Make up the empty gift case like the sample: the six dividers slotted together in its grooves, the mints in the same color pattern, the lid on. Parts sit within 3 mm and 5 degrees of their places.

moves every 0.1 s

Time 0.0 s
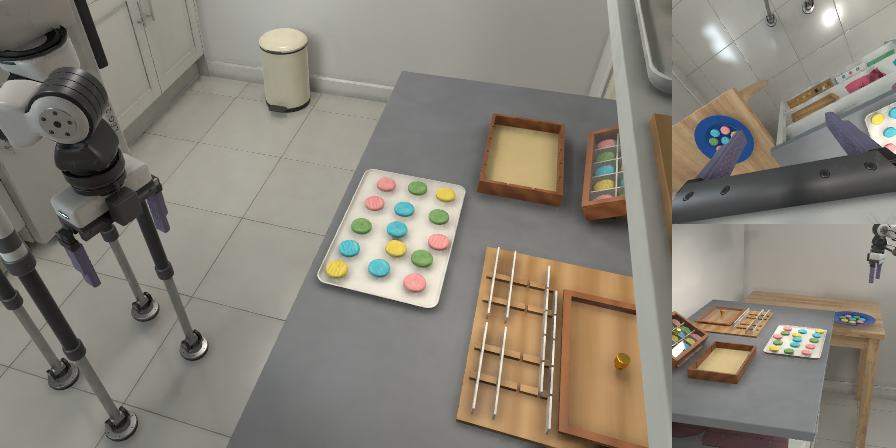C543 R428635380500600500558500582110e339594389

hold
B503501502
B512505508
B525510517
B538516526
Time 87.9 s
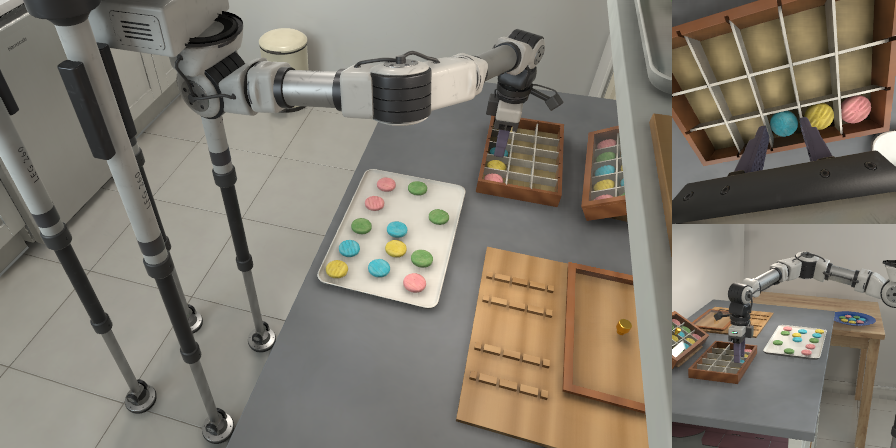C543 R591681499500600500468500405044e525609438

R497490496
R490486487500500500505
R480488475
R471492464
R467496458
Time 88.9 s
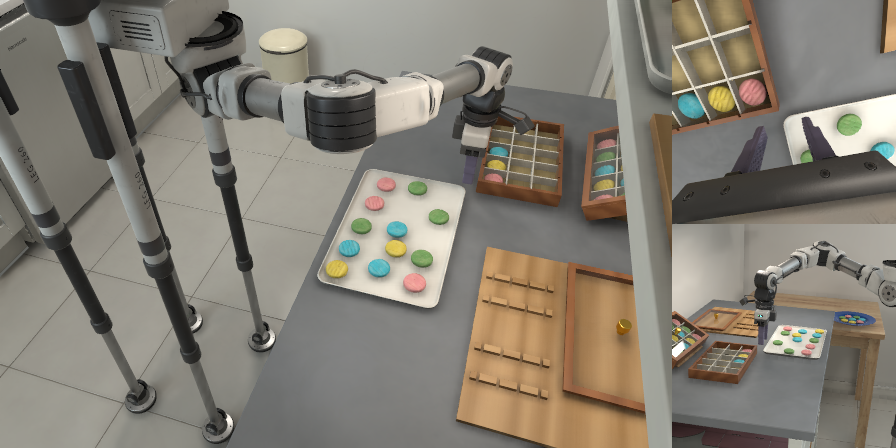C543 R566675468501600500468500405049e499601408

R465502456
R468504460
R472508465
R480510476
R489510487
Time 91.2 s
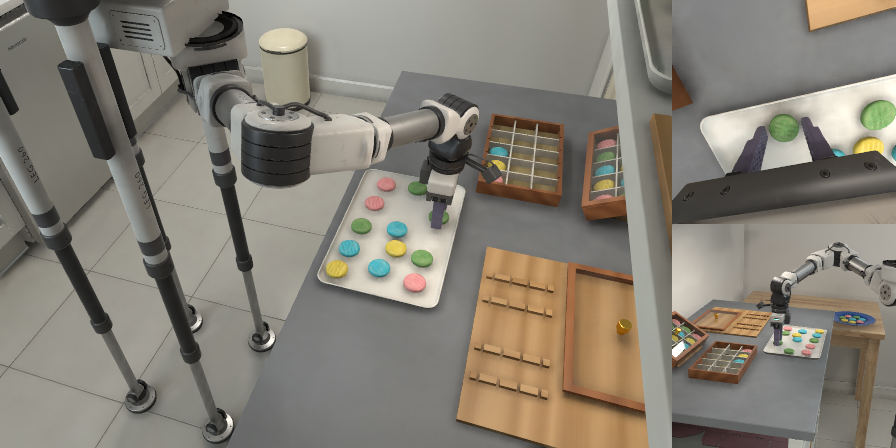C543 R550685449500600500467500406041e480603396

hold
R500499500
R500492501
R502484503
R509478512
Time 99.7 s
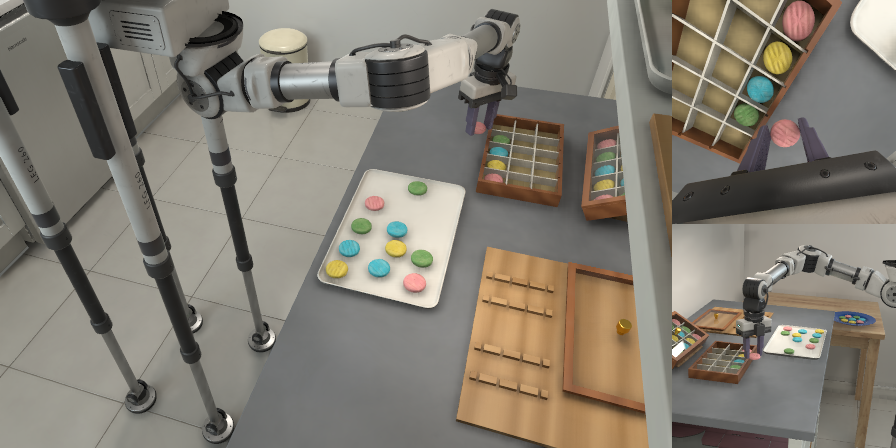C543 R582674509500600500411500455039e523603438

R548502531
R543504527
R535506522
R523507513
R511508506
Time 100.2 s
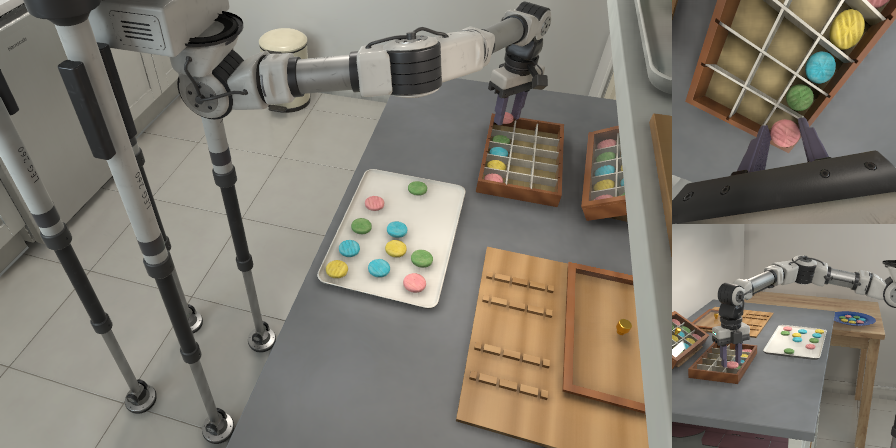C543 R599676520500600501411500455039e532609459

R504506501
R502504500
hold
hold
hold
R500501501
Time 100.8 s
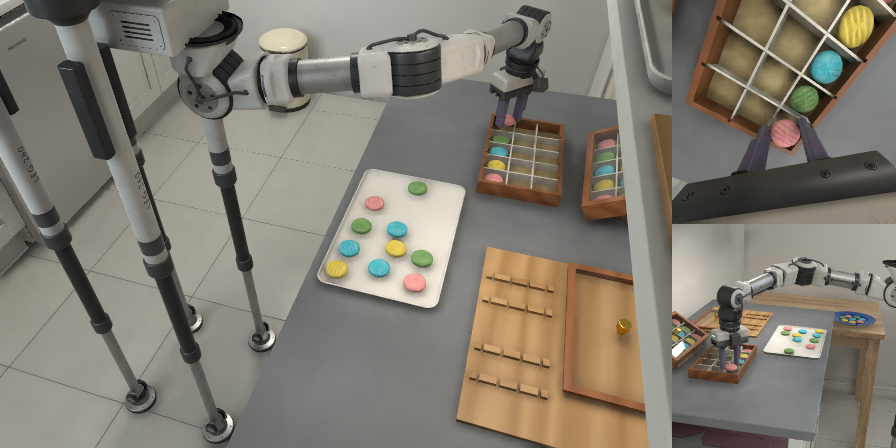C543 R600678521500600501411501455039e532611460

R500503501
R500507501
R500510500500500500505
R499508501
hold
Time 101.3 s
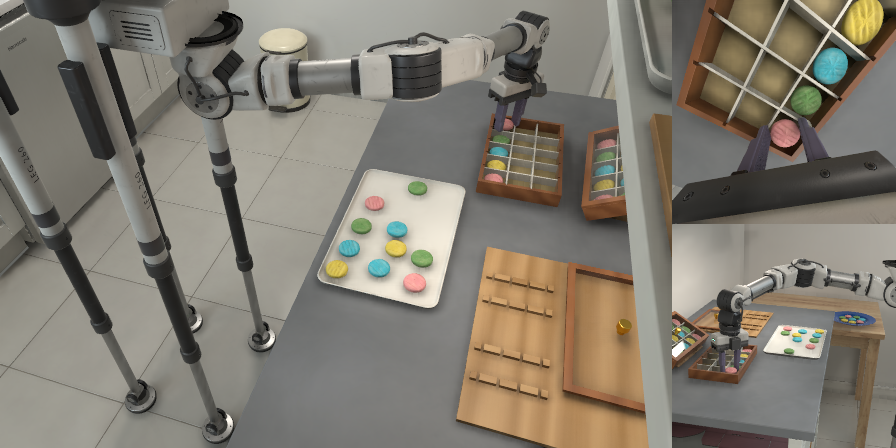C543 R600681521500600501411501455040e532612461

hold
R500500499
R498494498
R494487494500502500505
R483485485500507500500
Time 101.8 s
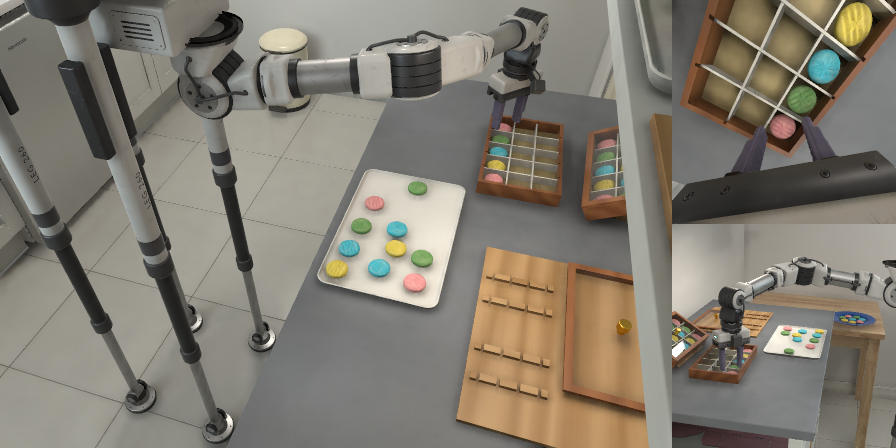C543 R598678520501600501410501457049e532611459

R471488473500511500500
R462494466500512500500e482485450
R458496463500512500500e478487448
R457499462500513501500e475487451
R456499462500514501500
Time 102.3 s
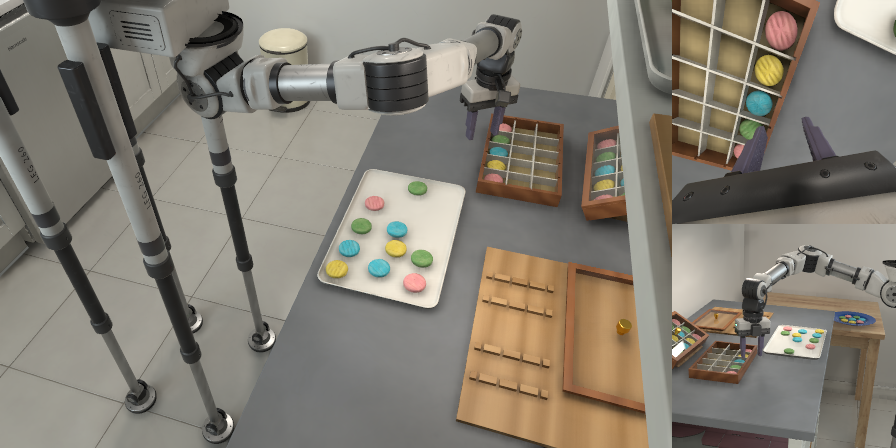C543 R579675503501600500403501477049e522603436

R456500462500515501500
R456499462500515500500
R457500461500515501500
R457500462500514501500
R457501462500513501500
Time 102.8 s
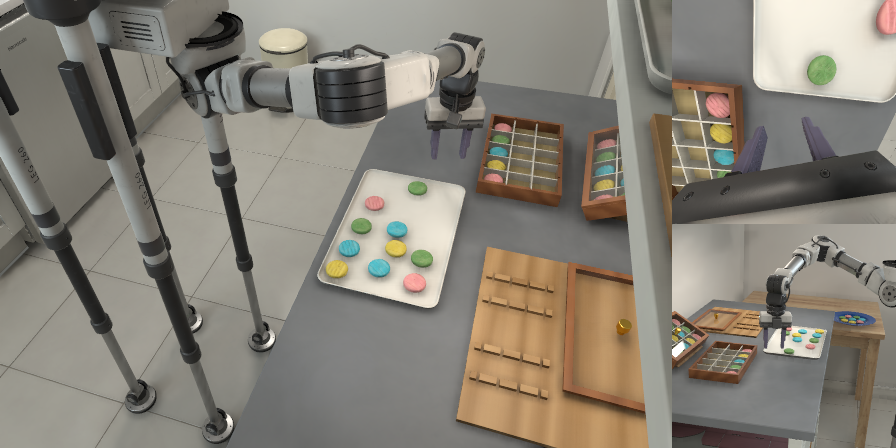C543 R557675484501600500400501502049e505595416

R458503463500512500500
R464506468500512501500e464500471
R471509475500511501500e472516473
R483511485500508501500e484519481
R492510493
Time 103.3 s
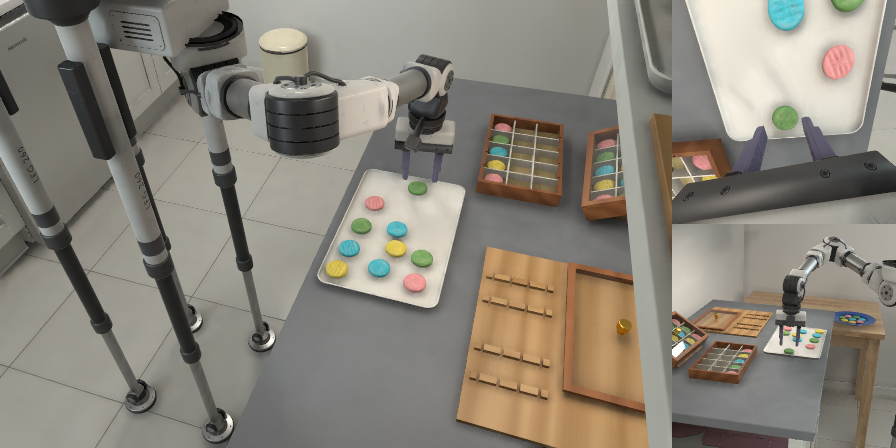C543 R543679472501600500402500519049e489597402

R498507498
R499504499
hold
hold
hold
R500504500
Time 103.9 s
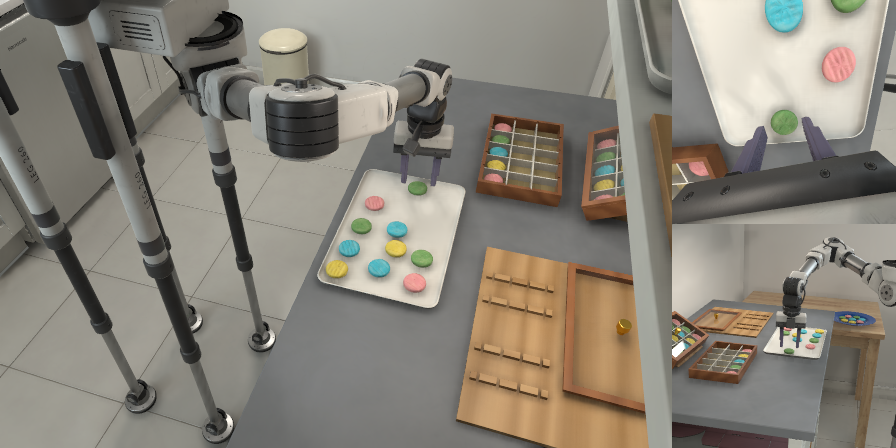C543 R542681471500600500402500519049e489598402

R500508500500501500500
R500512500
R500513501
R500509500
R500504500
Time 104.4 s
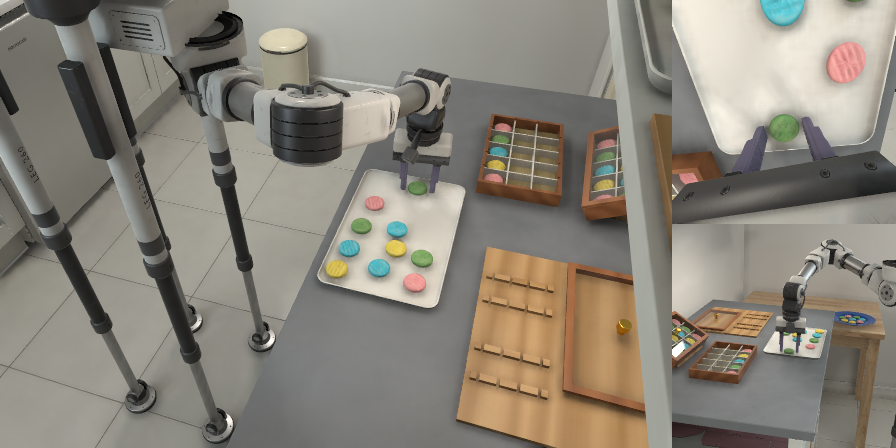C543 R542686471500600500402500520049e490600402

hold
R499500500500500500488
hold
hold
hold
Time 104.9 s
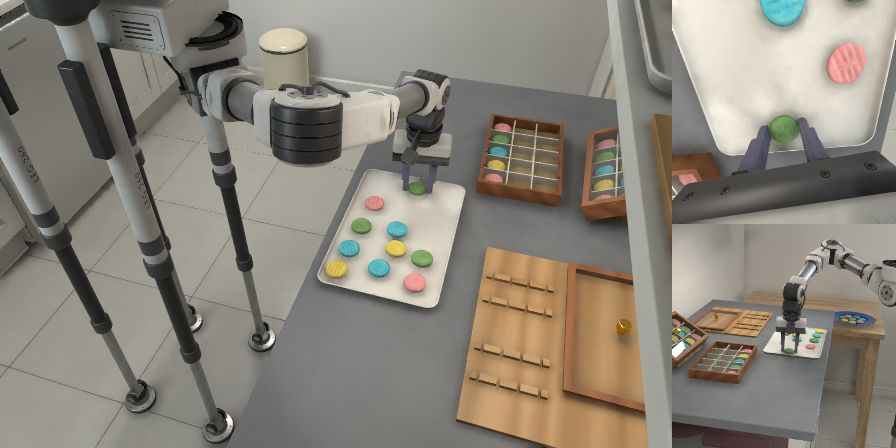C543 R542686471500600500402500520039e490600402

R501499500
R501491501
R504483503
R515477510500501500500
R528477519500502500500
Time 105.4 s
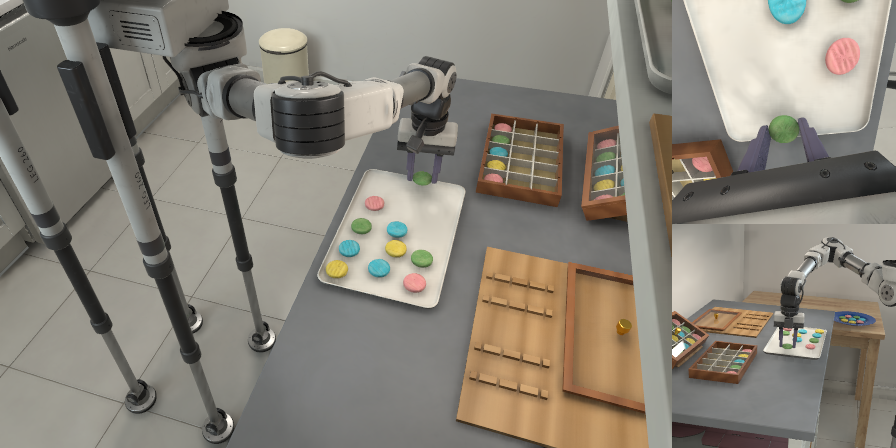C543 R546679473500600500402500521039e491598403

R539482527500503500500
R544488532500503500500
R547493534
R548496534500502500500
R548499533
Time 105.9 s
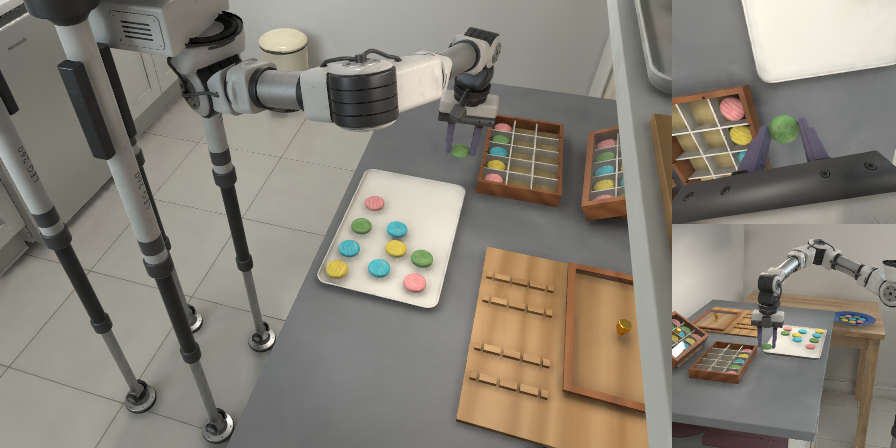C543 R568674489499600500403499525039e509598419

R548500533500502499500
R548500534500502499500
R548501534500503499500
R548501534
R548501533500502499500
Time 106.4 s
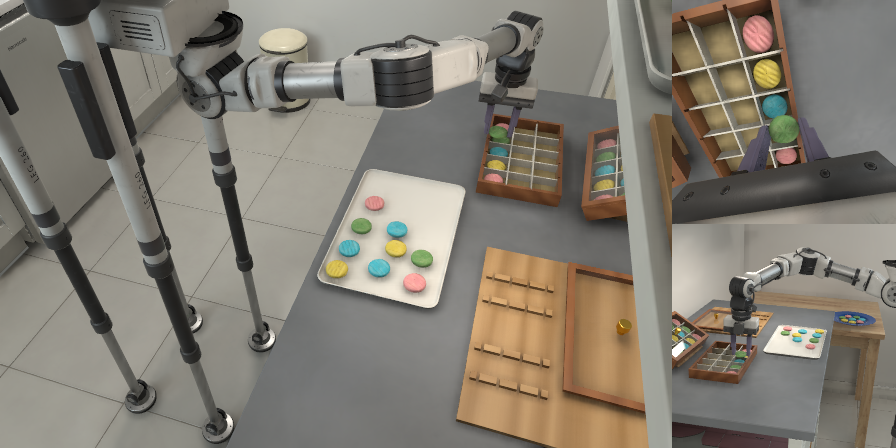C543 R592674506499600500404499528039e525604442

R548502533500502499500
R546505531500502499500
R536510525500502499500
R526514517
R514514508
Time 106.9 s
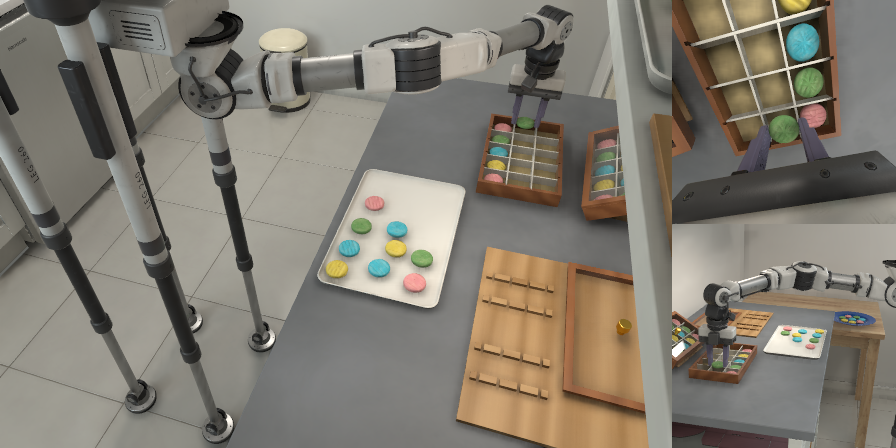C543 R610678519500600501405499531039e534613468

R506512502
R501507499
R500504499
R500502500
hold
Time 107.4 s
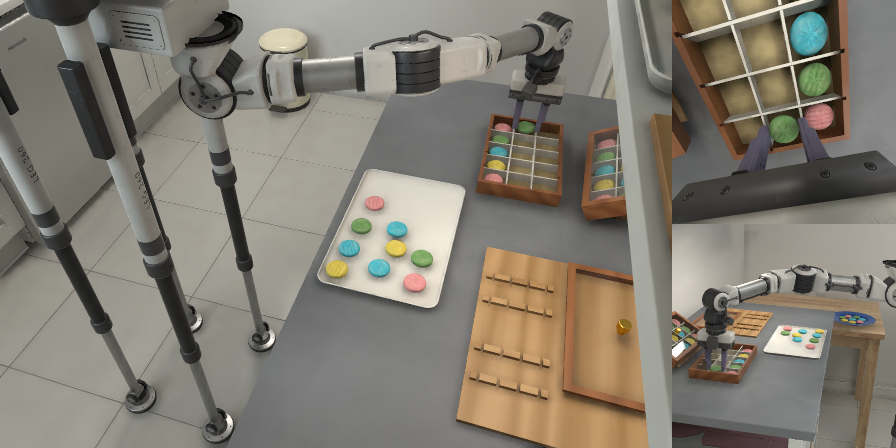C543 R610681519500600501405500531039e534616470

hold
hold
hold
hold
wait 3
R499500499500500500505
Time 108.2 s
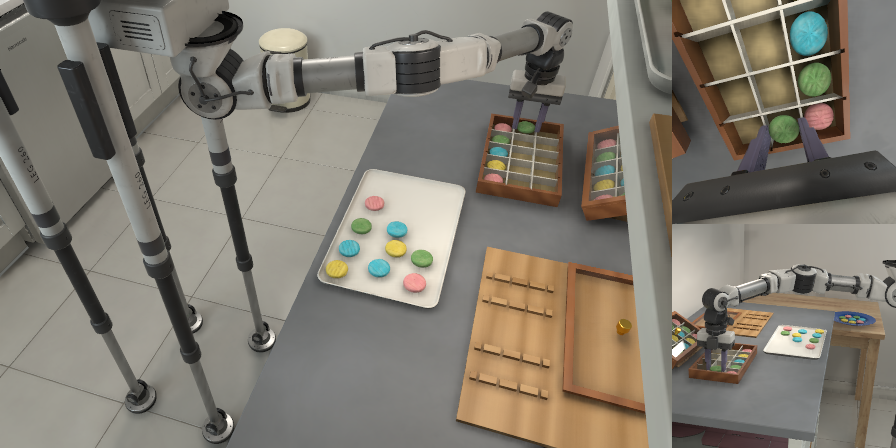C543 R610681519500600501405500531039e534616470

hold
hold
hold
hold
hold
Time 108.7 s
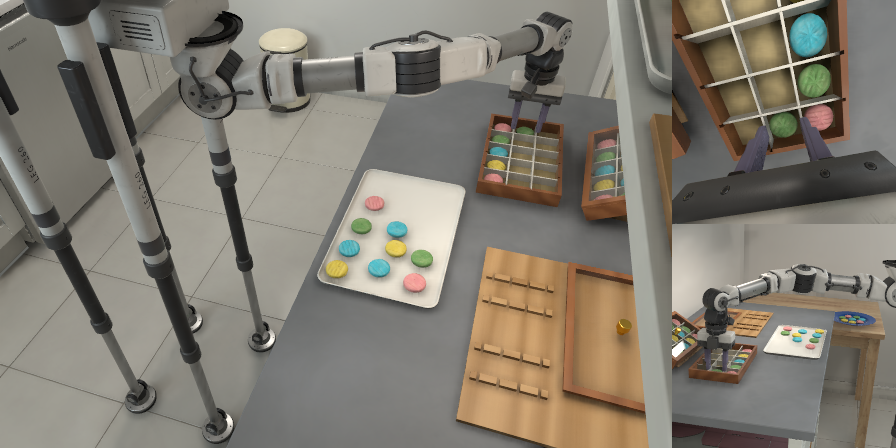C543 R610681519500600501405500531044e534615470

R500499500
R498493498
R494487494500500500505
R482486482
R471489471
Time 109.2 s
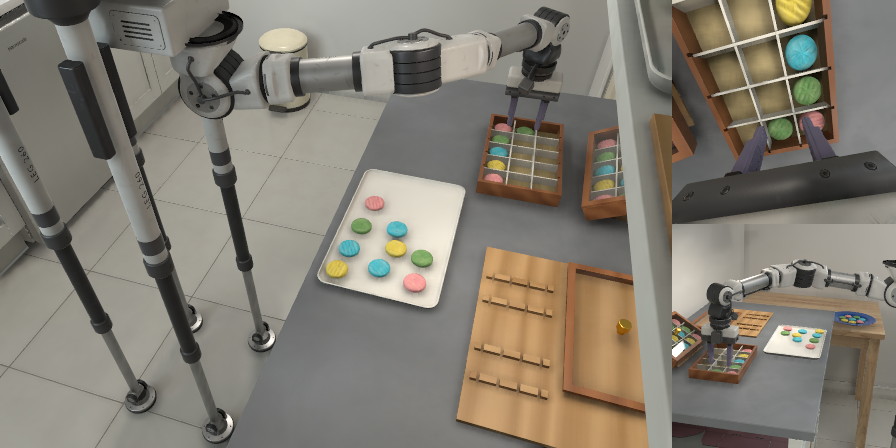C543 R606677514501600500405500531049e533612464

R463494463
R459496461e479486439
R457499459e475488441
R457499458e472489445
R457500459
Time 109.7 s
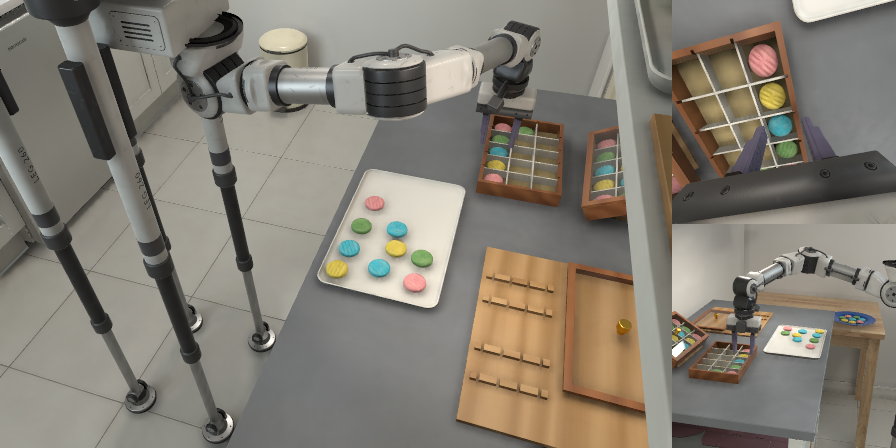C543 R585675495501600500405501531049e522604435

R457500459
R457500459
R458499459
R458499459
R458500459
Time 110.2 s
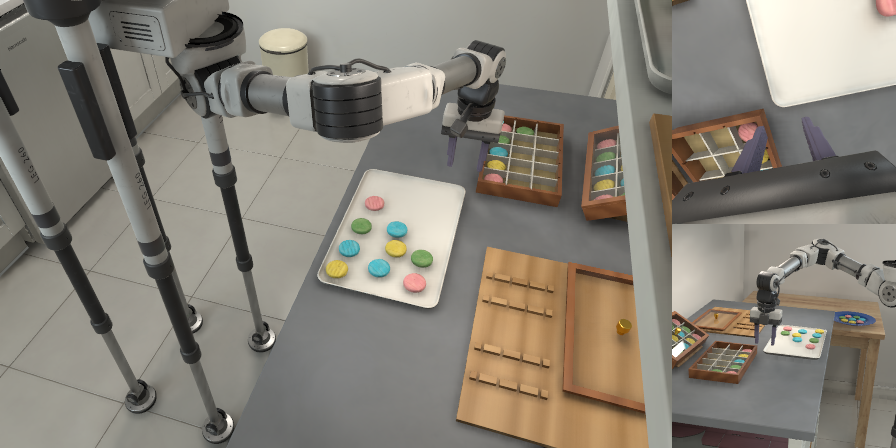C543 R564675474501600500405501531049e504599413

R458500459
R458500460e452494468
R458500460e449495470
R458500459e447498473
R458501459
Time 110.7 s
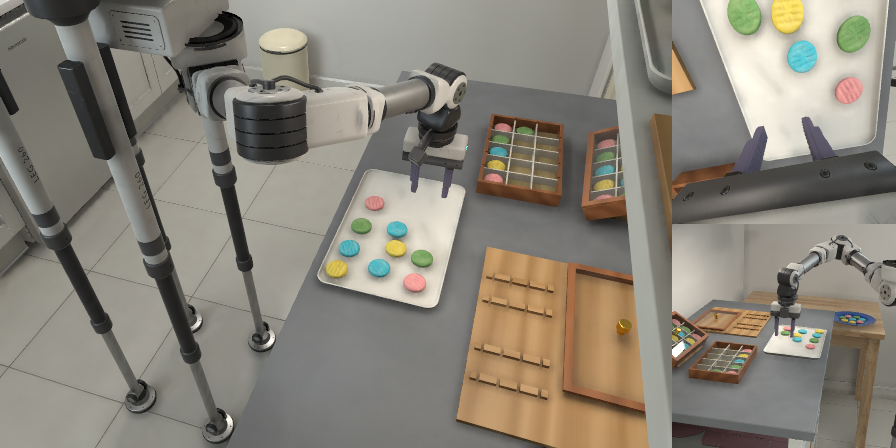C543 R543675454501600500405501531049e479596398

R459503461
R464507466
R471510472
R483511483
R492510492
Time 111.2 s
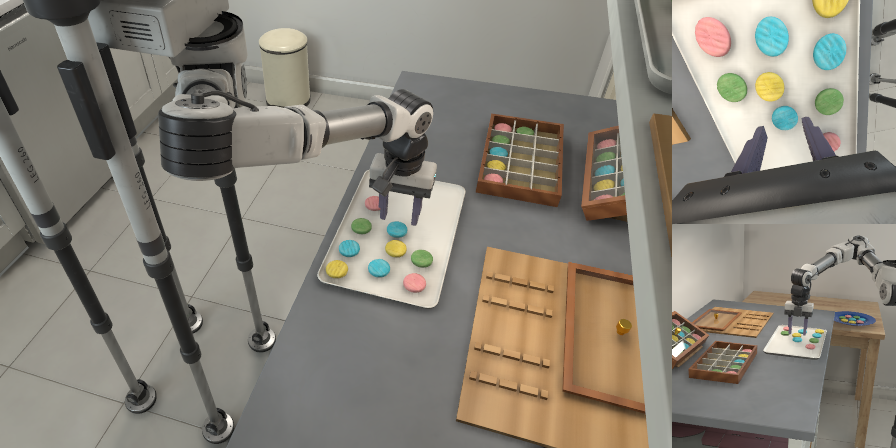C543 R529679441500600500405500531049e457596391

R498506498
R500504499
hold
hold
hold
R500504500500501500500
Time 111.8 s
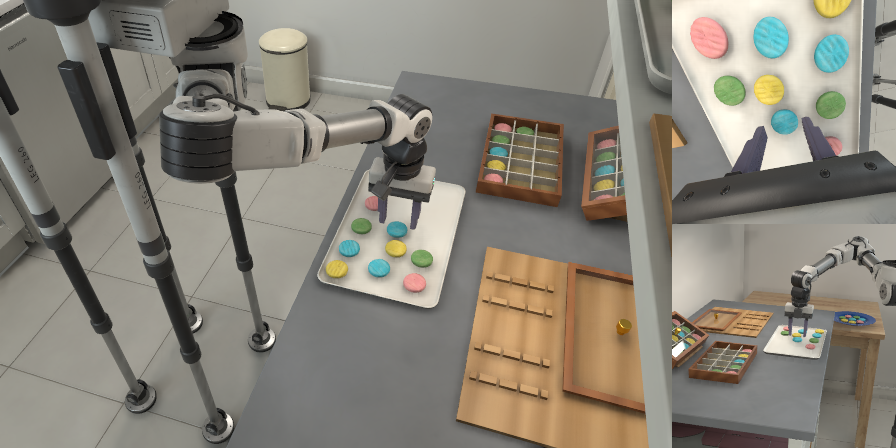C543 R528681440500600500405500531049e457597391

R500508500
R500513500500501500500
R500514500
R500510500
hold
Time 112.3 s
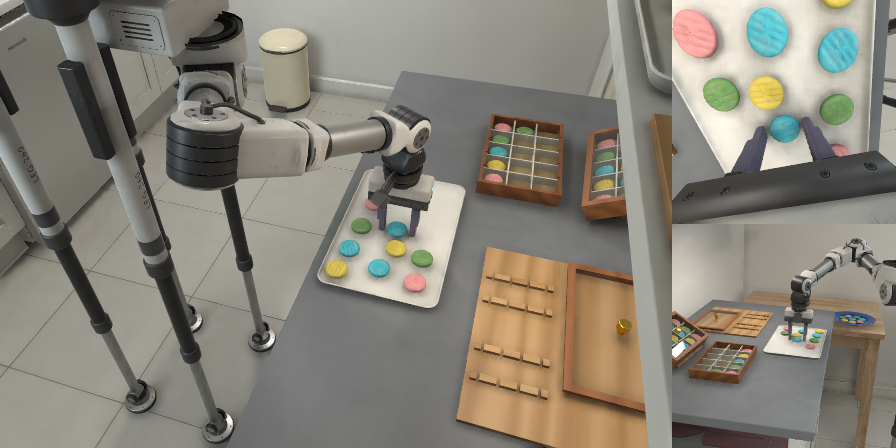C543 R528686440500600500405500532049e458599390

hold
R500500500500500500488
hold
hold
hold
hold
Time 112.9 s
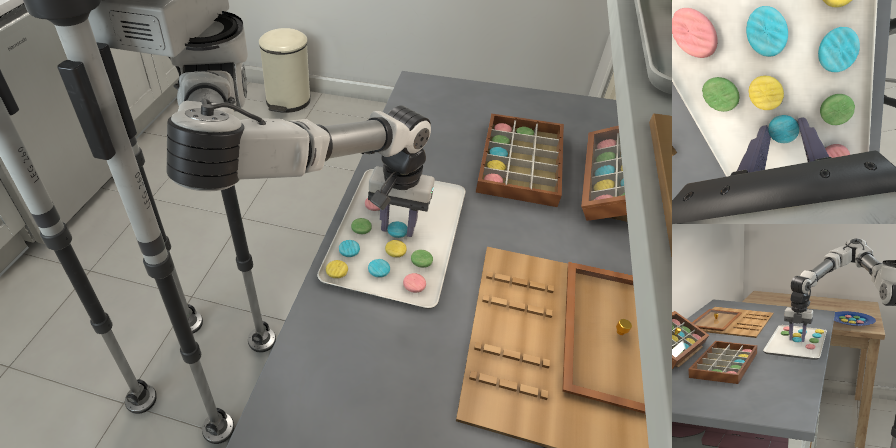C543 R528686440500600500405500532040e458599390

hold
R500498500
R500491500
R502484502
R512478511
R523477520
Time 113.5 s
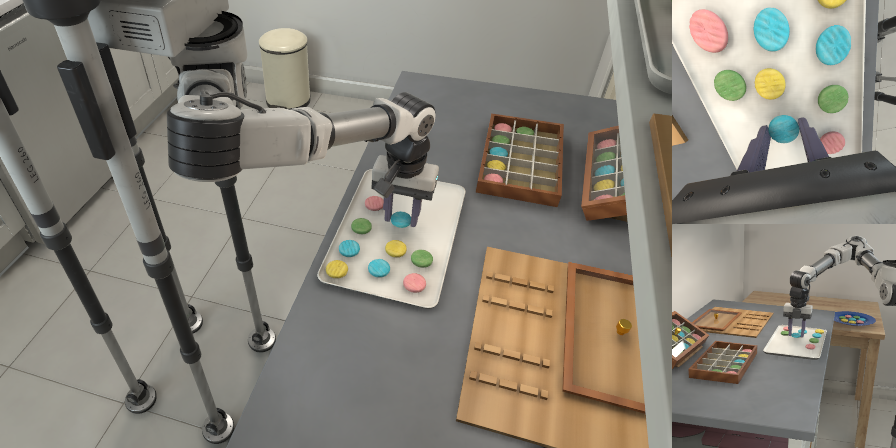C543 R531679443500600500405500532040e459597391

R534481529
R540487534
R542493537
R543496537
R543498537e550508524
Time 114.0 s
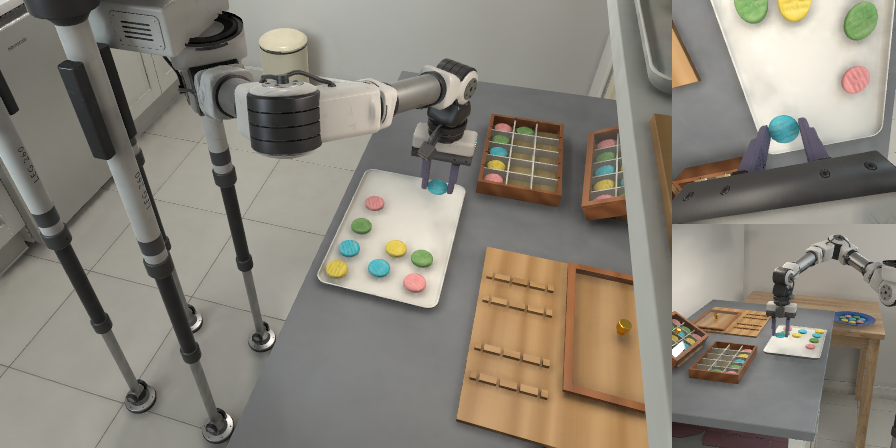C543 R551674460500600500405500532040e483595400

R543499537
R543500537
R543500537
R543500537
R543500537500499499500
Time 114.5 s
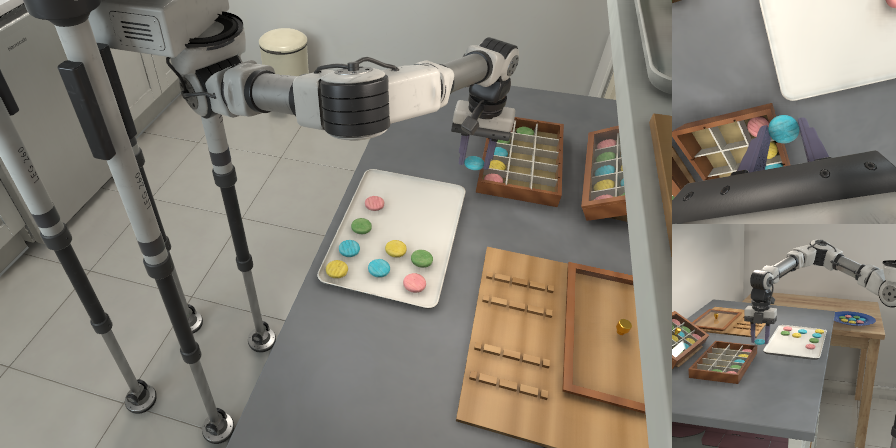C543 R573674478500600500405500532040e506599415

R543500537
R543501537
R543501537
R543501537
R542502536
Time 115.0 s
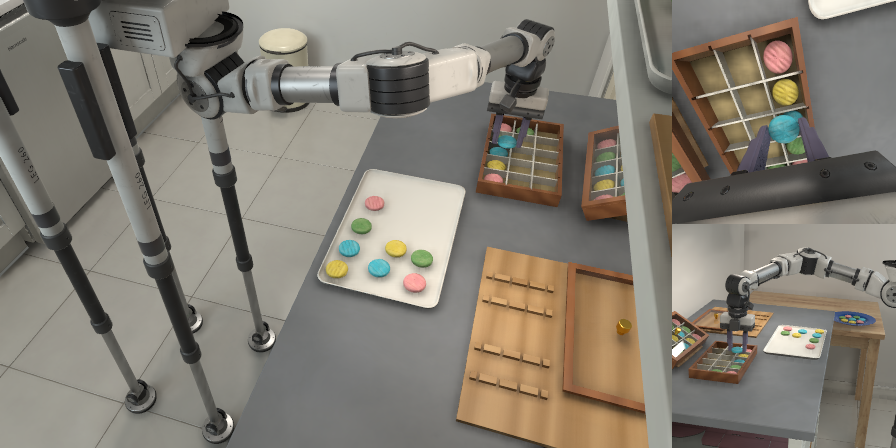C543 R594674497500600500405500532040e524605437

R540504533
R531509526
R522513517
R512514508
R505511503
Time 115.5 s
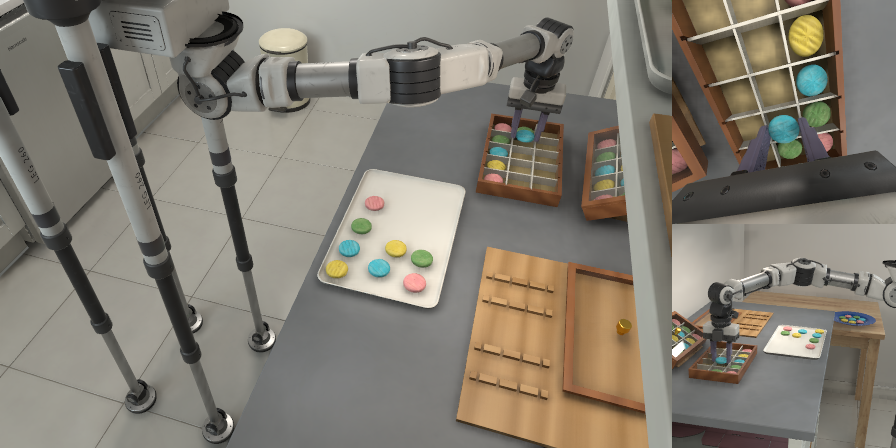C543 R606679507500600500405500532040e532612456

R501507500
R499504499
hold
hold
hold
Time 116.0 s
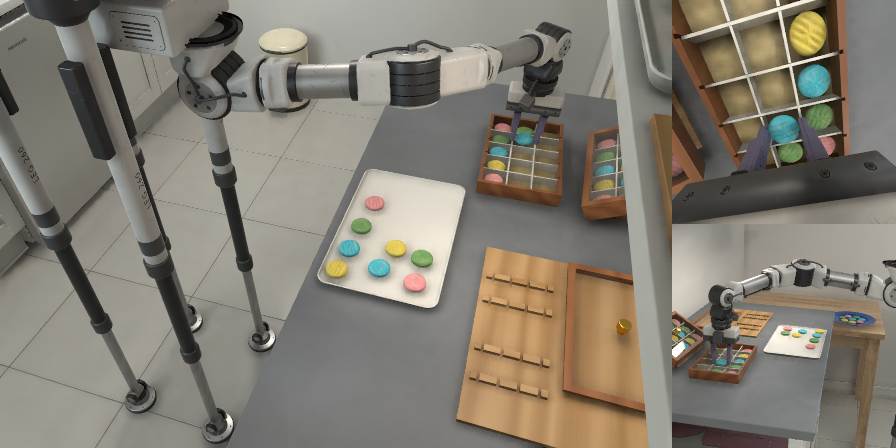C543 R606681507501600500405500532040e532613456

hold
hold
R500500499500500500505
hold
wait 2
R499499500
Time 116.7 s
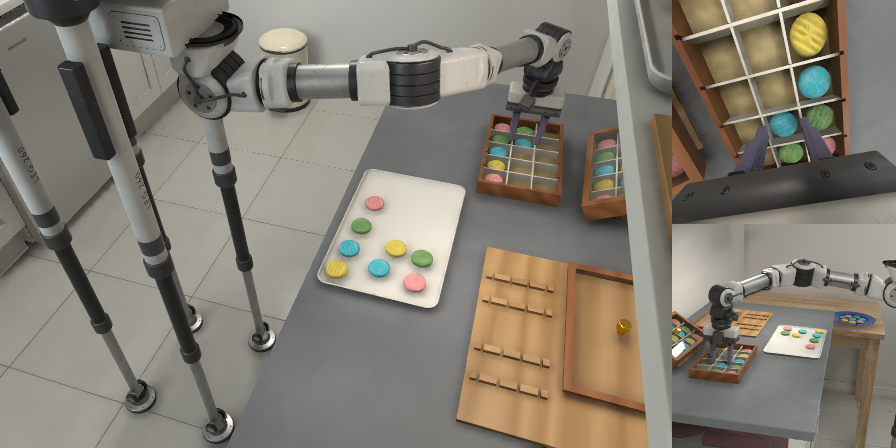C543 R606681506501600500405500532045e532613456

R498493498
R494487494500499500504
R483486483500497500500
R472489471500495500500
R464494462500494500500
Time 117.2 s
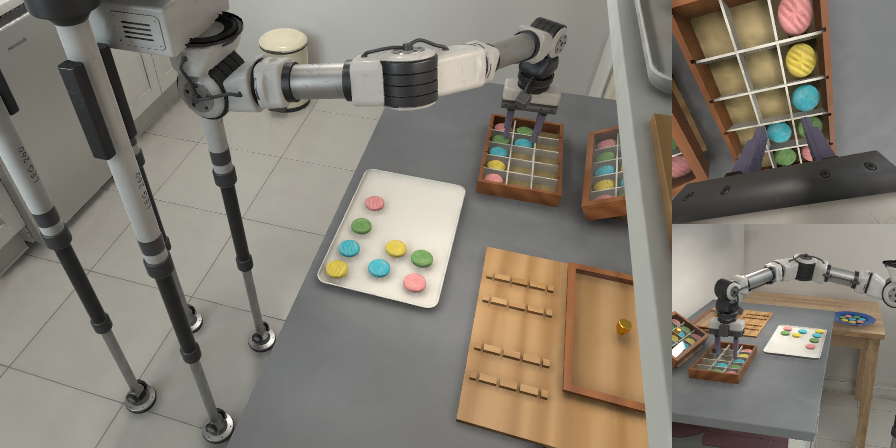C543 R602676502501600500404501529049e528608446

R460497460500493500500
R459499459500493501500e470491448
R459499459500492501500e468494451
R459500458500492501500
R458500459500491501500
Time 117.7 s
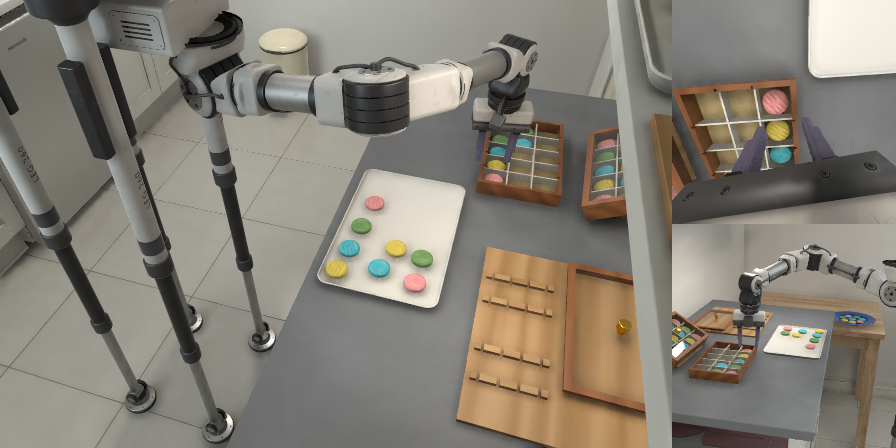C543 R580675480501600500401501516049e513603421

R459500459500491501500
R459500459500491501500
R459500458500492500500
R459500458500492500500
R459500459500492501500
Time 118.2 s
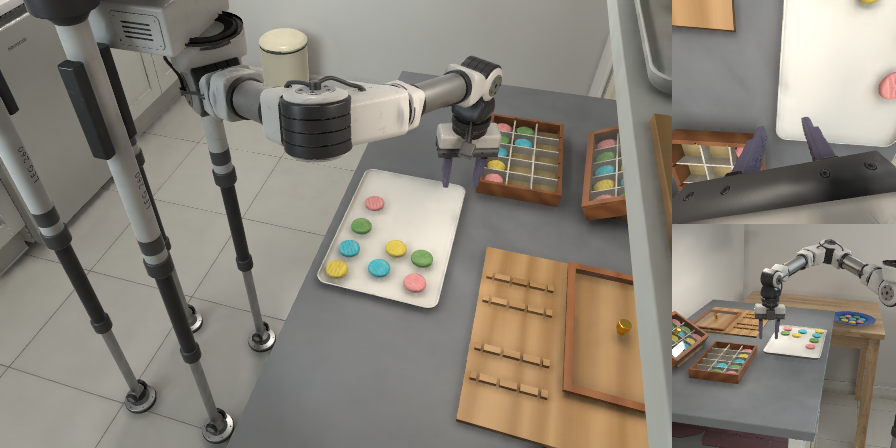C543 R559675460501600500400501501049e491599403

R459500459500492501500
R459500459500492501500
R460500459500492500500
R460501459499493500500e445502483
R461503461499493500500
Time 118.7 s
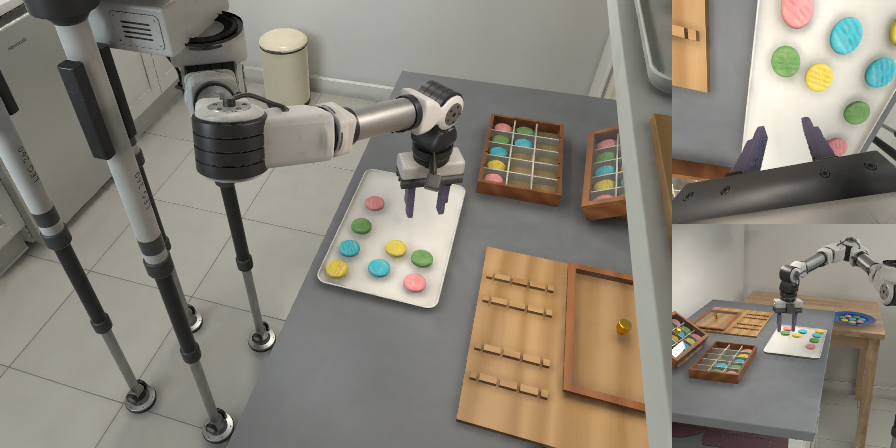C543 R539676439501600500401501487049e464598392

R466507465500494501500
R472510472500495501500
R483511483
R492510493500498500500
R498507498
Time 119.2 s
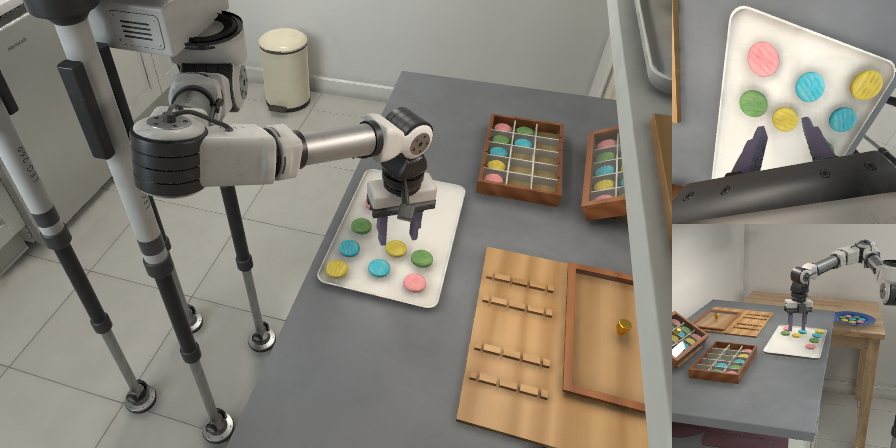C543 R527680428500600500402500480049e448601389

R500504499
hold
R500500500
hold
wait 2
R500504500500501500500
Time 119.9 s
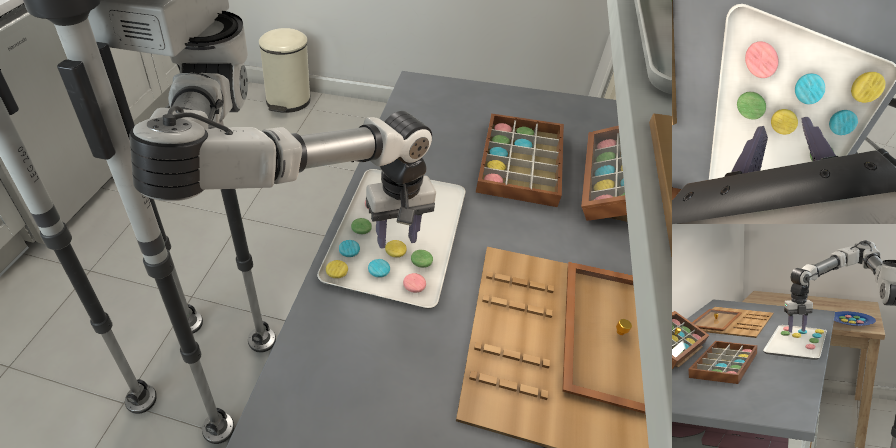C543 R527681427500600500402500480049e447601389

R499508500
R499512501
R500513501
R500509501
hold
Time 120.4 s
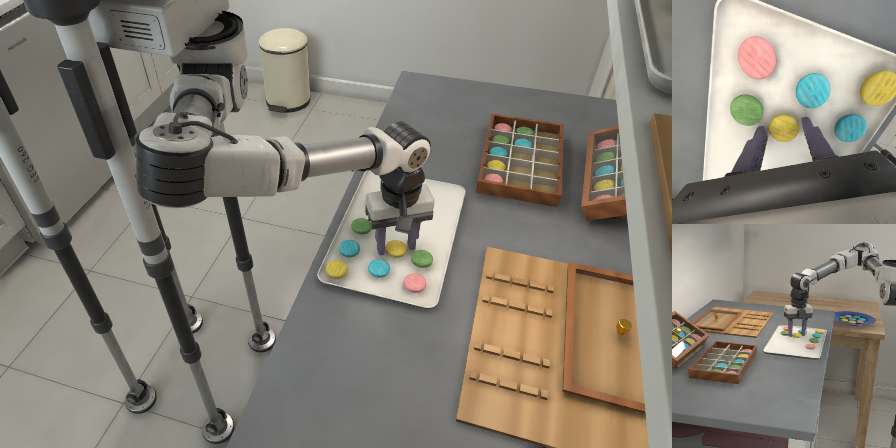C543 R527686428500600500402500481049e448604388

hold
R500500500500500500489
hold
hold
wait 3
R500499500
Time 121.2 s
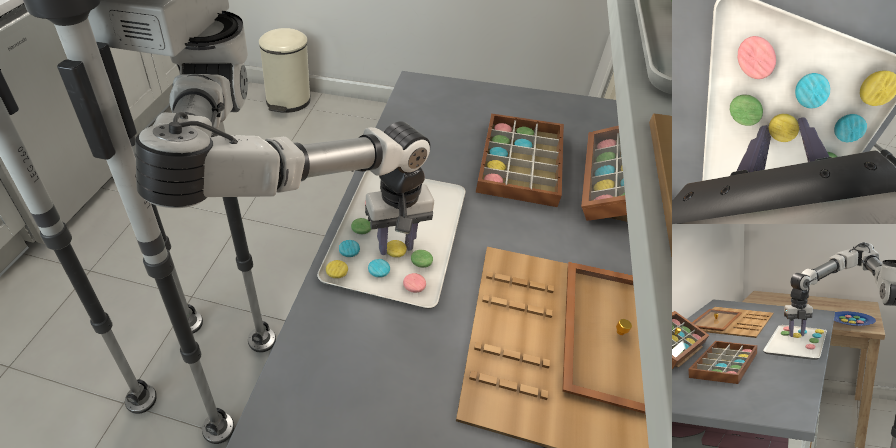C543 R526686428500600500402500481040e448604388

R501492500500501500497
R503484502
R512478510500504500500
R523477520500507500500
R533482529500509501500
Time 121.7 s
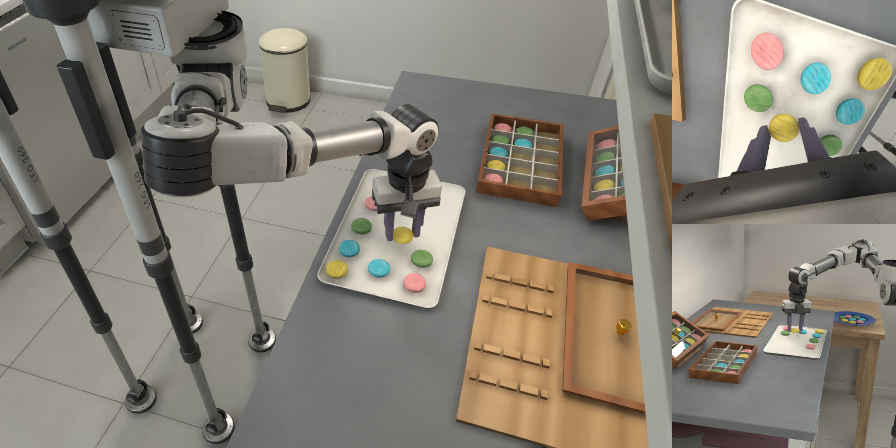C543 R531678431500600500401500486040e453600389

R538488535500509501500
R541493537500508500500
R542495537500508499500
R542497537500507500500
R542499538500506500500
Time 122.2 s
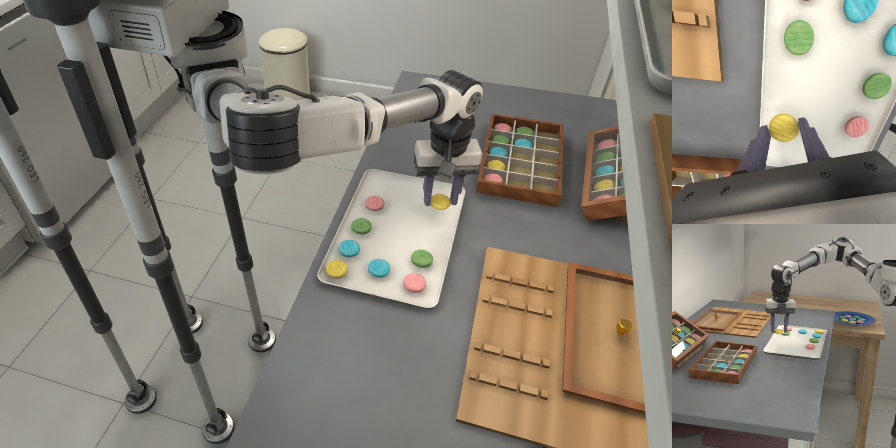C543 R549674447500600500400500499040e480598397

R542500538500507500500
R542500538500508499500e546508527
R542500537500508499500
R542501537500508499500
R542501537500509500500
